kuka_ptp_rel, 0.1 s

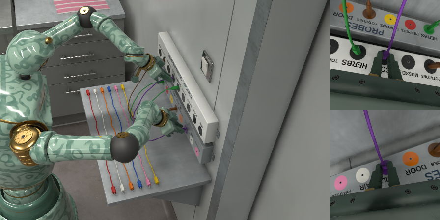R joints 117 28 -117 98 -147 61 -102, 667 -114 98, 72 10 -69, -1 99 13, 13. L joints 126 21 -108 92 -136 80 -123, 667 78 217, 71 2 -70, -2 100 1, 13. Torso joints 229. Base. Camera 220 -1159 1269, 24 68 -69, 96 -29 5

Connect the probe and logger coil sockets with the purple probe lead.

R: PTP_REL {A1 -0.12, A2 -0.19, A3 0.10, A4 -0.68, A5 0.38, A6 -0.33, A7 -0.36}
R: GRIP(0.5)
L: PTP_REL {A1 -0.07, A2 -0.20, A3 0.03, A4 -0.45, A5 0.11, A6 -0.11, A7 -0.19}
L: GRIP(0.0)
